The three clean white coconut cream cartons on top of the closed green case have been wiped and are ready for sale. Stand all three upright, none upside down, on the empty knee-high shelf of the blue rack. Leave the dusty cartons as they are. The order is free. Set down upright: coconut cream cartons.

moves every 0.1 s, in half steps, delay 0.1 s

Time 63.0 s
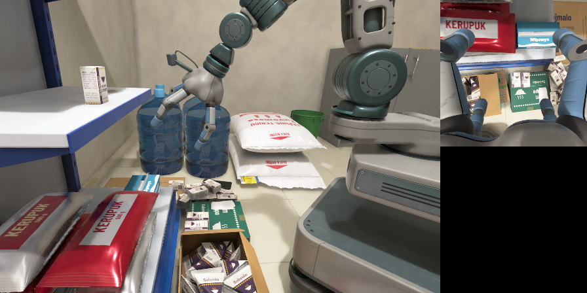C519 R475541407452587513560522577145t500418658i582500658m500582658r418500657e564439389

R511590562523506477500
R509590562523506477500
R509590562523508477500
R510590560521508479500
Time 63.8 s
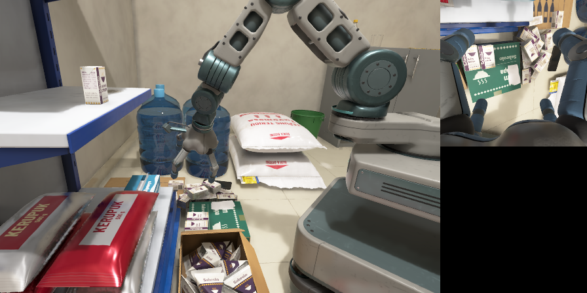C519 R480580434484588545567477570145t500418658i582500658m500582658r418500657e529460393

R508594546517506483500
R505586533512504489500
R503574521509502495500
R499556511506502498500
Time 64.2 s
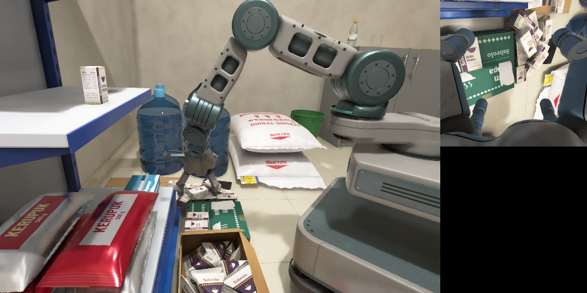C519 R482598443496584554567462564145t500418658i582500658m500582658r418500657e517480395

R498538504
R498518501
R500506500
hold
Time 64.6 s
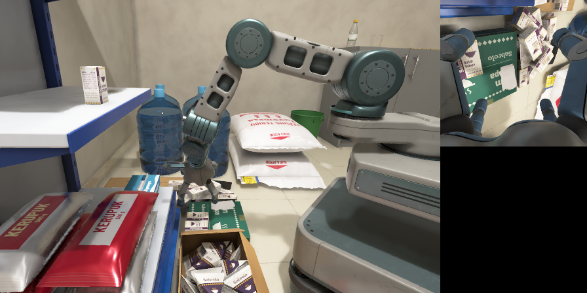C519 R482606444497583556567460563145t500418658i582500658m500582658r418500657e514490395

hold
R499512498
R499530498
R497550500
R497562500
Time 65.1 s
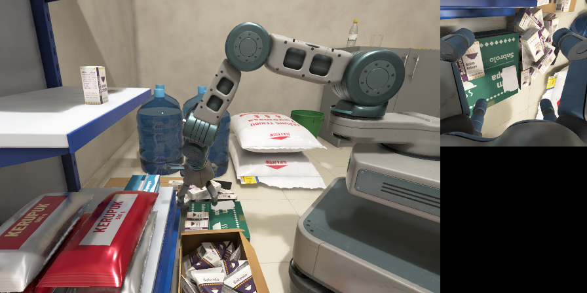C519 R482608444497583556567460563145t500418658i582500658m500582658r418500657e513492395

R497564500
R500556500t500505500i495500500m500495500r506500500
R500538500t500511500i489500500m500489500r512500500
R499524498t500511500m500489500r512500500
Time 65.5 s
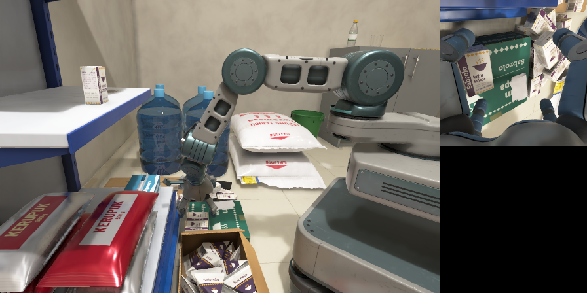C519 R482621444497583556567460563143t500419658i581500658m500581658r419500657e512505395

R499512498t500511499i490500499m500489499r512500500
R500506497t500510500i490500500m500489500r505500500
R499500496t500505500i491500500m500496500r499500500
R499502496t500500501i495500500m500495500
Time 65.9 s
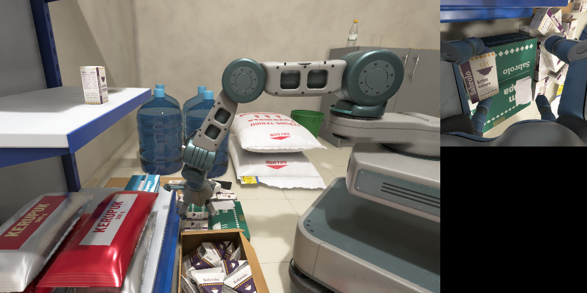C519 R482625444497583556567460563115t500434657i568500658m500567657r432500657e512508395

R502502496t500501500i499500500m500498500r503500500
R502502496t500505500i496500500m500493500r510500500
Rt500509499i490500500m500489500r515500500
Rt500509499i489500499m500488499r515500500
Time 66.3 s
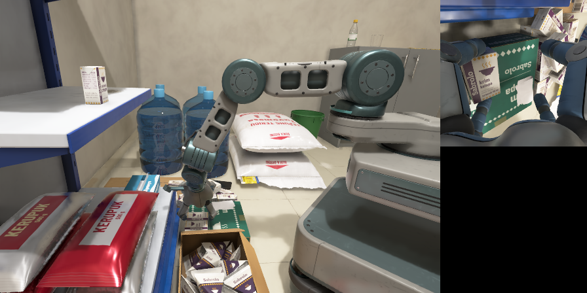C519 R482625443497583556567460563108t500435658i563500658m500563658r432500657e512508394

hold
Rt500505500i499500500m500499500r510500500
R498498501t500502500i506500500m500506500r505500500
R499496508t500501501i508500501m500508501r504500501
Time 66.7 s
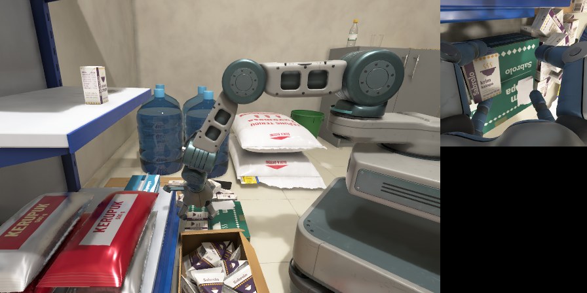C519 R482625443497583556567460563096t500437657i554500657m500553657r434500657e512509394

R499494517t500501500i508500500m500508500r502500500
R498494534t500501500m500506500r502500500
R496498544t500503500i501500500m500501500r505500500
R500502540t500506500i494500500m500494500r511500500
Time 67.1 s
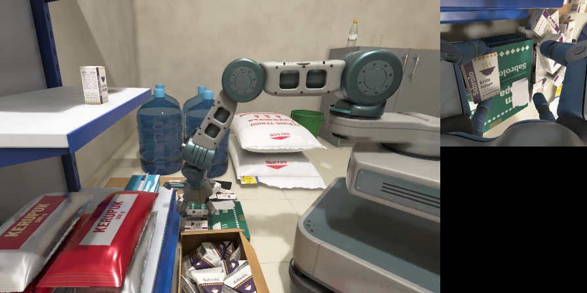C519 R481624448497583556567460563107t500436657i562500657m500561657r432500658e512508397

R500506524t500509500i490500500m500490500r514500500
R499504511
Rt500509500r513500500
Rt500507500i501500500m500501500r510500500
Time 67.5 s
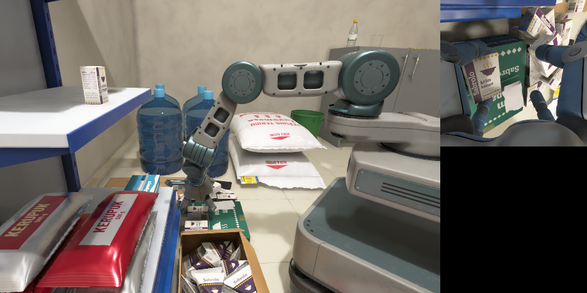C519 R481625453497583556567460563096t500438658i554500657m500553657r434500658e513510402

Rt500505500i504500500m500504500r508500500
Rt500503500m500503500r506500500
Rt500501500i499500500m500499500r502500500
Rt500499500i498500500m500499500r499500500
Rt500497500i501500500m500501500r497500500
Rt500496500i504500500m500504500r496500500
Rt500484500i522500500m500522500r483500500
Rt500483499i521500500m500522500r482500499
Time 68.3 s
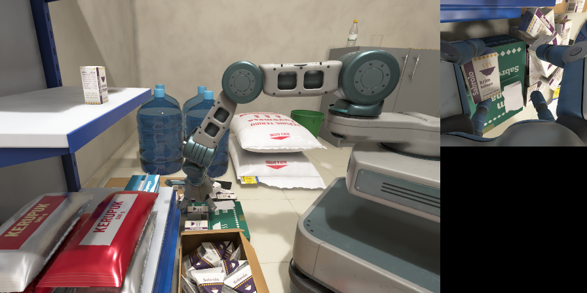C519 R481625453497583556567460563105t500433658i558500658m500557658r429500658e513510402

Rt500492500r491500500
Rt500501500r503500500
Rr507500500
hold
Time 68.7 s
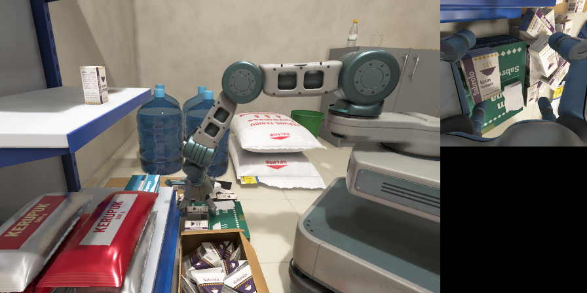C519 R481625453497583556567460563136t500421658i576500658m500576658r417500658e513510402

hold
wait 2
R500492500t500511500i488500500m500488500r512500500
R500482500498500501500
R498472494495498504500t500511500i488500500m500488500r512500500
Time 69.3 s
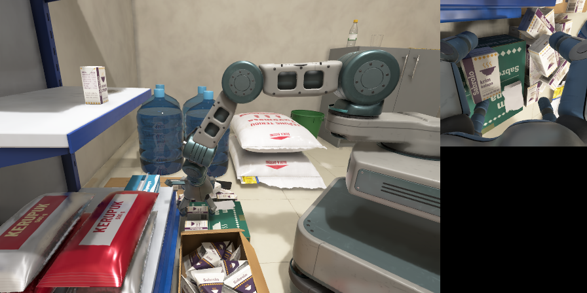C519 R481625453497583556567460563130t500425658i575500658m500575658r425500657e513509402

R494468487492498507500t500501500i497500500m500497500r503500500
R492470475488496513500t500510500i484500500m500484500r517500500
R491474468482494519500t500520498i470500496m500470496r530500496
R489480460476492524500t500503500i499500500m500499500r501500500
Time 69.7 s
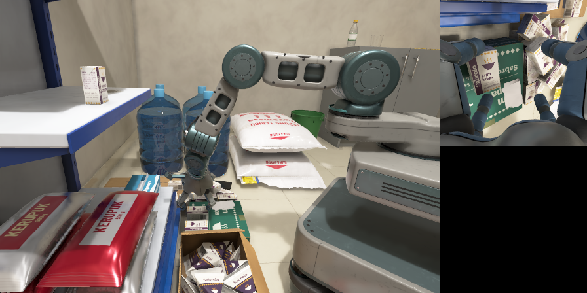C519 R480619450491585551567467566108t500436658i562500658m500562658r438500658e513500403

R488488455471492525500t500495500r491500500
R488492452471492525500
R485494452471490528500
R485494452471490528500
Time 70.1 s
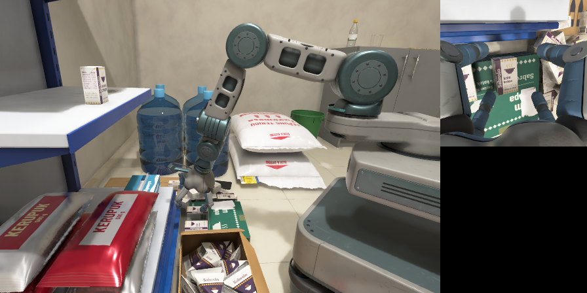C519 R477616440473590534567492574100t500440658i559500658m500559658r442500657e515489408

R486494454471490528500
R485494452471490528500
R486494454473490526500
R487494458476490524500
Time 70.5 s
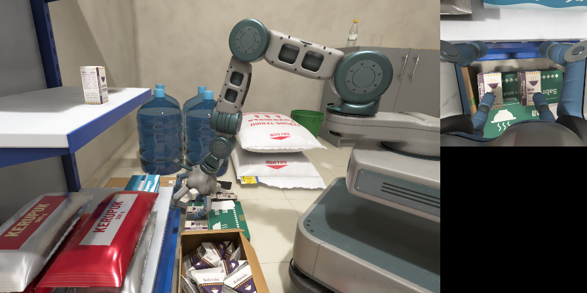C519 R473614429453587514561520577103t500439657i561500658m500561658r440500657e518486416

R488496465477492520500
R492498475482494516500
R494498484488496511500
R498500491494498505500
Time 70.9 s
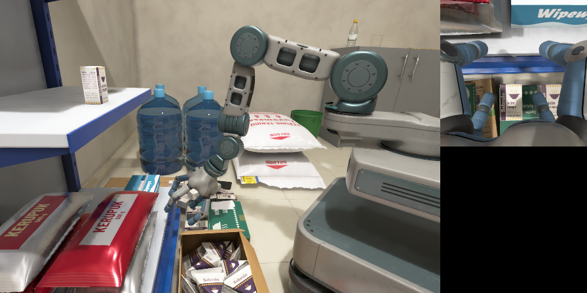C519 R470613421440580497552541575103t500439657i561500658m500561658r440500657e519490425

hold
hold
R500510500
R500522500
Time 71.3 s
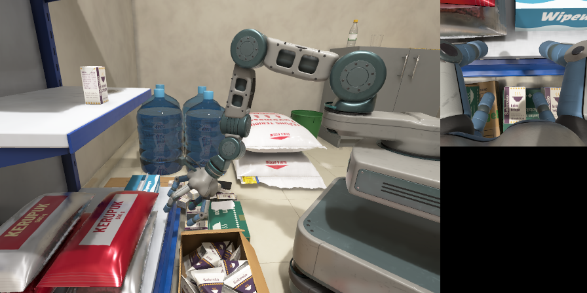C519 R470612420439579496551543574103t500439657i561500658m500561658r440500657e520490426

R500536500
R498544501
R498546501
R498540501t500506500i494500500m500494500r506500500
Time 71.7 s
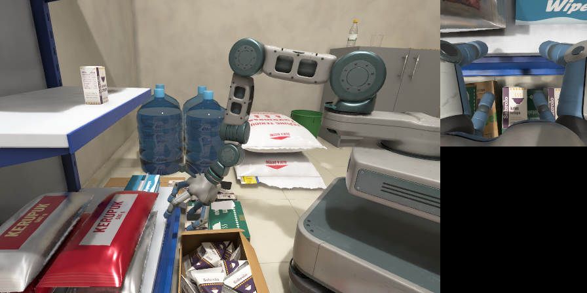C519 R470619420439579496551543575103t500439657i561500658m500561658r440500657e519497426

R500530500t500512500i488500500m500488500r512500500
R503520500t500512500m500488500r512500500
Rt500512500i488500500m500488500r512500500
R503504500t500501500i498500500m500498500r501500500
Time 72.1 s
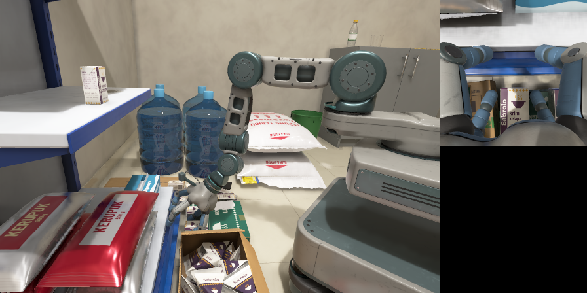C519 R470626420439579496551543575083t500449658i552500658m500552658r449500657e518504427

R503502500t500504499i493500498m500493498r506500499
R503502500t500507498i488500497m500488497r511500498
R503502500t500509498i487500497m500486497r514500497
R503502500
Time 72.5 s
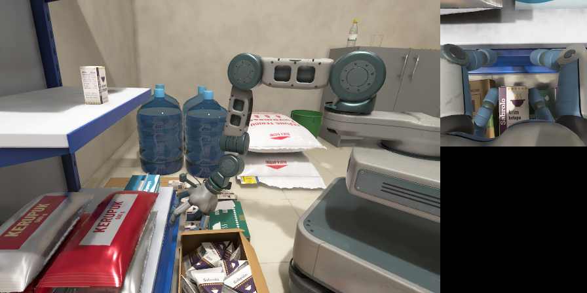C519 R470627421439579496551543575069t500456657i543500656m500545657r455500657e518504427

hold
Rr510500498
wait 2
R506492500t500495502i508500502m500499500r501500500
R510484502
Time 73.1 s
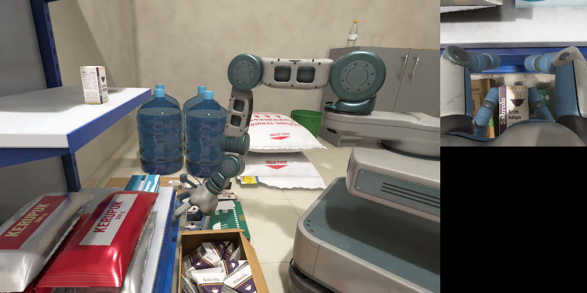C519 R471627421439579496551543575062t500462655i534500655m500543657r457500657e518505427

R515472502t500496501
R524464503
R532460504
R537460503
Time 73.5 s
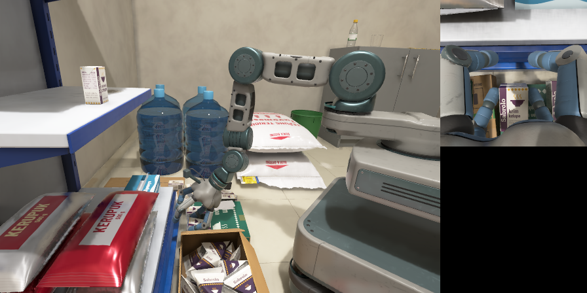C519 R474622421439579496551543575069t500457657i542500657m500545657r455500657e519499429

R535462501
R533464501
R523472502
R514480501
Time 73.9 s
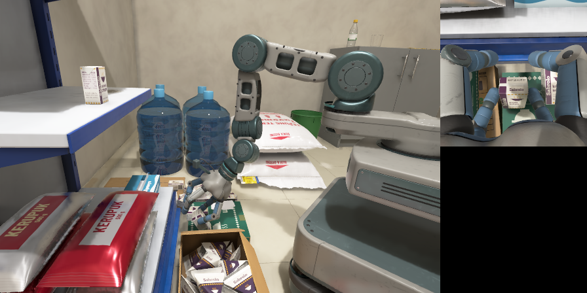C519 R482614421439579496551543575069t500457657i542500657m500545657r455500657e522492432

R507490502
hold
hold
hold
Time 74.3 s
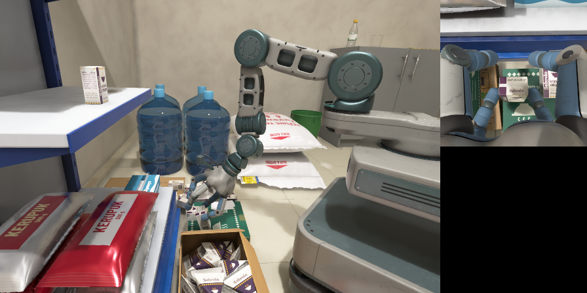C519 R484611422439579496551543575069t500457657i542500657m500545657r455500657e523489434

hold
hold
hold
hold
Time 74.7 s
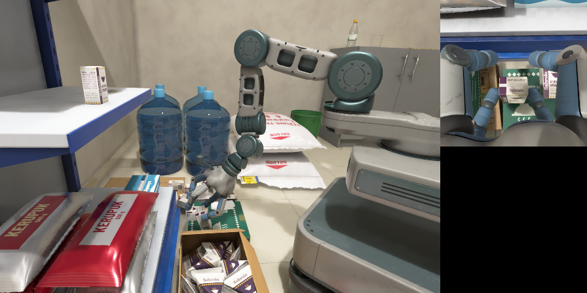C519 R484611422439579496551543575069t500457657i542500657m500545657r455500657e523489434

hold
hold
hold
hold
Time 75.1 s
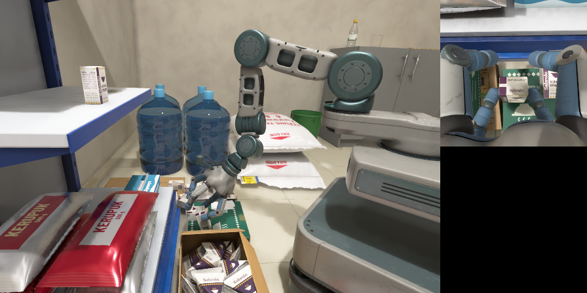C519 R484611422439579496551543575069t500457657i542500657m500545657r455500657e523489434

hold
hold
hold
hold
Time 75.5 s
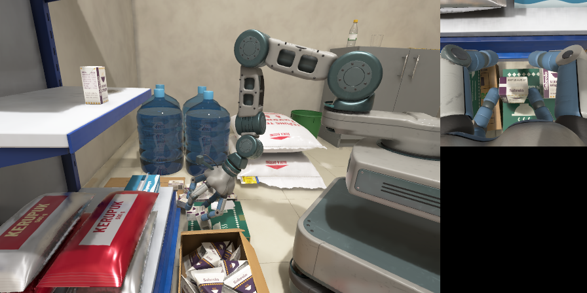C519 R484611422439579496551543575069t500457657i542500657m500545657r455500657e523489434

hold
hold
hold
hold
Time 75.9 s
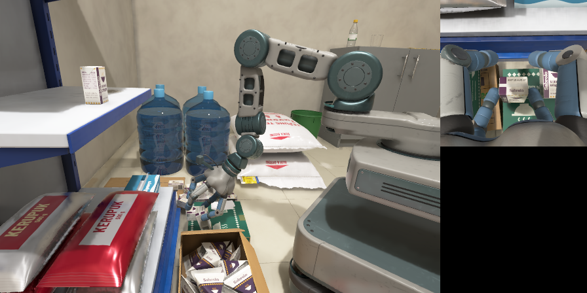C519 R484611422439579496551543575069t500457657i542500657m500545657r455500657e523489434

hold
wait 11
R500492500t500503499i496500499m500493498r507500498
R500484500t500505498i492500498m500489497r511500497
R494470502t500505499
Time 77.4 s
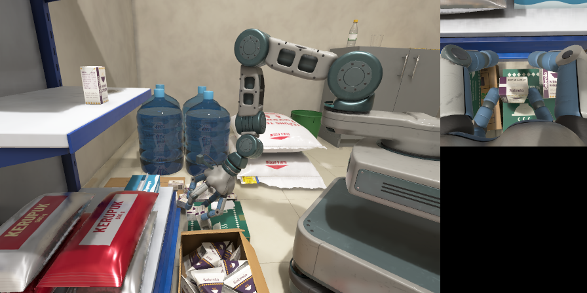C519 R483610422439579496551543575067t500459656i540500656m500544657r456500657e523489433

R490454506
R481434511t500501500m500490498r510500498
R472420516500500503500
R463408522
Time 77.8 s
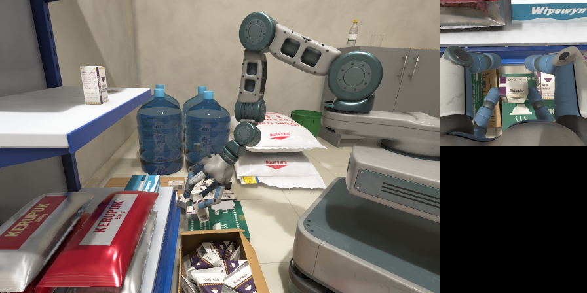C519 R480599423439579496551544574062t500462656i534500655m500544657r457500657e525479432

R459402523500498503500
R457396521500498506500
R462396517498500507500
R467392510499500508500
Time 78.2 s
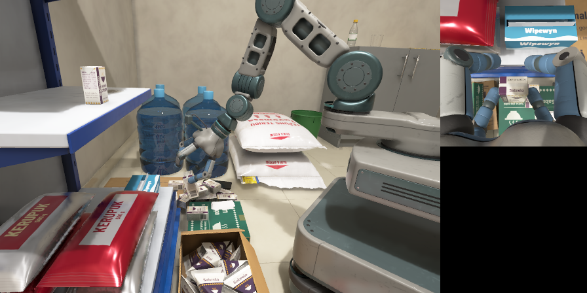C519 R472578428436577495548545575062t500462656i534500655m500544657r457500657e534463428

R471392504501500510500
R479390497499500511500
R485390492499500511500
R491390484499498511500
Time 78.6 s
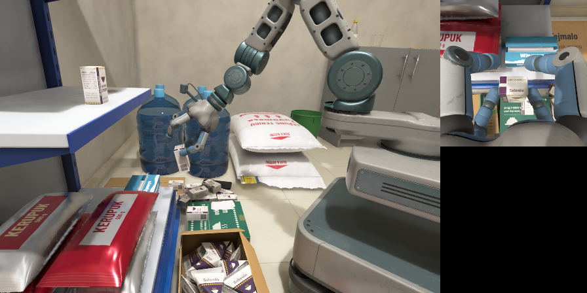C519 R467555428431572495545549574062t500462656i534500655m500544657r457500657e547450421

R497390476499498514500
R506392471498500515500
R511394464499500514500
R513398460499498514500
